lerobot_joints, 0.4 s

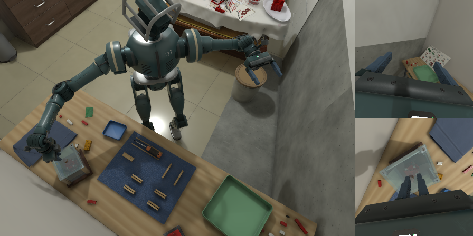R joints 57 69 -41 61 -109 100 71, 447 -606 185, 0 0 -100, -100 -8 0, 18. L joints -14 77 57 128 56 -64 -143, 441 451 523, 98 16 -13, 16 -99 1, 110. Torso joints 409. Base. Camera 965 -102 1308, -47 12 -88, 23 97 1
{"right_j1.pos": 57.3, "right_j2.pos": 68.5, "right_j3.pos": -41.0, "right_j4.pos": 60.6, "right_j5.pos": -109.2, "right_j6.pos": 99.7, "right_j7.pos": 70.8, "right_grip.pos": 16, "left_j1.pos": -14.3, "left_j2.pos": 77.1, "left_j3.pos": 57.3, "left_j4.pos": 127.8, "left_j5.pos": 56.2, "left_j6.pos": -64.2, "left_j7.pos": -142.6, "left_grip.pos": 100, "t1.pos": 408.9, "forward.pos": 0.0, "left.pos": 0.0, "turn_left.pos": 0.0}

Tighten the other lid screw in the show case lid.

{"right_j1.pos": 59.3, "right_j2.pos": 67.1, "right_j3.pos": -44.1, "right_j4.pos": 63.0, "right_j5.pos": -108.3, "right_j6.pos": 99.7, "right_j7.pos": 30.6, "right_grip.pos": 16, "left_j1.pos": -14.3, "left_j2.pos": 77.1, "left_j3.pos": 57.3, "left_j4.pos": 127.8, "left_j5.pos": 56.2, "left_j6.pos": -64.2, "left_j7.pos": -142.6, "left_grip.pos": 100, "t1.pos": 409.0, "forward.pos": 0.1, "left.pos": 0.3, "turn_left.pos": 0.0}
